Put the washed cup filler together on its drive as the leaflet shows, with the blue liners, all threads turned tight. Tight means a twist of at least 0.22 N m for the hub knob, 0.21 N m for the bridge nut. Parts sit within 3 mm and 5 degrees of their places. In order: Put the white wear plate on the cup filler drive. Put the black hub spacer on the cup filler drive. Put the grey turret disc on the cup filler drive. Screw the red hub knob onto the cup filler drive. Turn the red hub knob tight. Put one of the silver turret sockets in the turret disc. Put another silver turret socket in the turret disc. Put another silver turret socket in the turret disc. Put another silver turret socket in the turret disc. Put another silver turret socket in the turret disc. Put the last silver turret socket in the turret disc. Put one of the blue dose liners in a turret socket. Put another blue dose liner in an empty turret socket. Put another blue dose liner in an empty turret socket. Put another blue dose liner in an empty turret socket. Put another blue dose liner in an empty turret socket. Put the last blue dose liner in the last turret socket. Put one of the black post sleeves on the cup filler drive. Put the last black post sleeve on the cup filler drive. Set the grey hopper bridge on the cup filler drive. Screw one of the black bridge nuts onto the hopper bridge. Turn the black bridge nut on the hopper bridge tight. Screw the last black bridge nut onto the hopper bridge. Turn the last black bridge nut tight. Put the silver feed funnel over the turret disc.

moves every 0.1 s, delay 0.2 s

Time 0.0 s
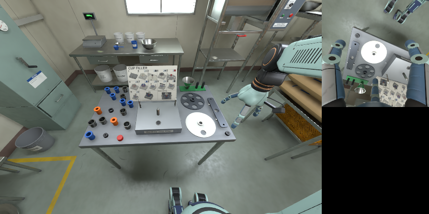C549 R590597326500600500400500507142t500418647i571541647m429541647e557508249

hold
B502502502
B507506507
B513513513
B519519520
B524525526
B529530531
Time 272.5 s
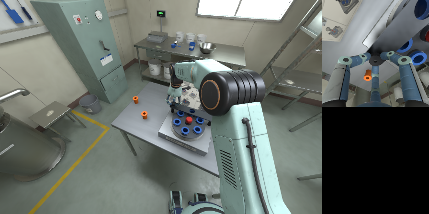C549 R523635378500600500464500407027t500479646i519511646m482511646e540541297

R500499499500556500500i488493494m510494495
R500499500500556500500
R500499500500555500500
R500499499500555500500
R500499499500555500500
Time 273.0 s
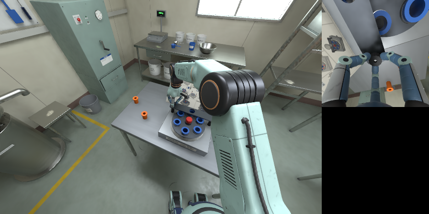C549 R523635377500600500401500484026t500479646i519511646m482510645e540541297

R500499499500556500500
R500499499500556500500
R500499500501555500500
R499499500501556500500
R499499499500556501500
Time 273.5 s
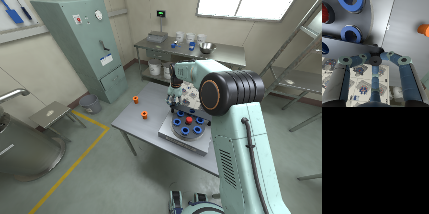C549 R523635377500600499435501576026t500479646i519511646m482510645e540541297

R500499500500555501500
R500499500500556500500
R499499500500555500500
R499499500501555500500t500509496m509493495
R500499500501555500500
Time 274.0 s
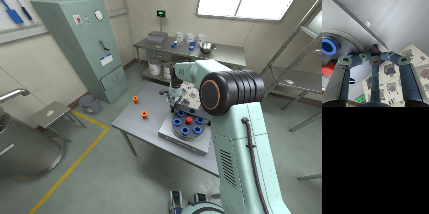C549 R523635377500600500534500594026t500479646i519511646m482510645e540541297

R500498500500555500500
R500498500500556500500
R499499500501555500500
R499498500501556500500
R500498500500555500500
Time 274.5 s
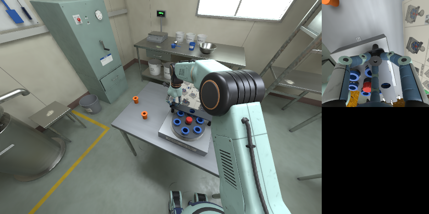C549 R523635377500600500598500520026t500479646i519511646m482510645e540541297

R500499500500556500500
R500498500501555500500
R500498500501551500500
R500498500500533500500
hold
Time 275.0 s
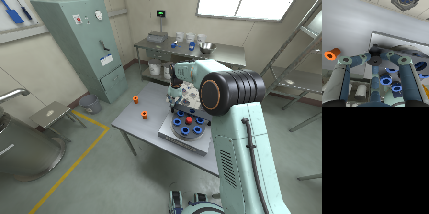C549 R523635377500600501560500420026t500479646i519511646m482510645e540540297

R500498500500502500500t500507497i491493496m508495496
Rt500506498i493495497m506496497
hold
Rt500506498
R500499500
R500498500
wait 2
Rt500504498i494496497m504497498
Rt500501499i498498499m501499499
